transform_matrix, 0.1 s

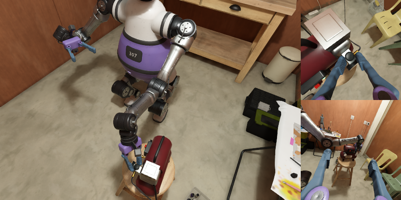R 412 -131 871, 24 97 -8, 97 -24 4, 100. L 683 349 668, 34 41 -85, 92 -32 21, 27. Camera 877 495 1415, -56 -28 -78, -50 86 5
right matrix: -0.022 0.970 0.243 0.412 0.091 -0.240 0.967 -0.131 0.996 0.043 -0.083 0.871; gripper: 0.100
left matrix: 0.184 0.924 0.336 0.683 0.852 -0.320 0.414 0.349 0.490 0.210 -0.846 0.668; gripper: 0.027

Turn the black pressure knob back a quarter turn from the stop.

right matrix: -0.022 0.970 0.242 0.412 0.091 -0.240 0.967 -0.131 0.996 0.043 -0.083 0.871
left matrix: 0.041 0.964 0.263 0.685 0.871 -0.163 0.464 0.348 0.490 0.210 -0.846 0.669
